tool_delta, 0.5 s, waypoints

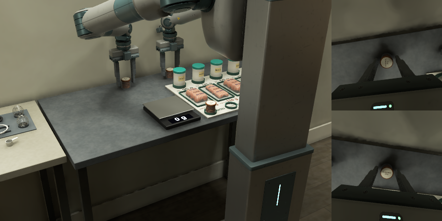R 14 730 1789, 0 100 0, 88 0 48, 64. L -196 730 1673, 0 100 0, 88 0 48, 64. Base. Camera 761, -1 47 88, 100 1 0

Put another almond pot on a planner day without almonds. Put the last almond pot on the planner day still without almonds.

R500499495500500500470 L500501496500500500470 B500500500
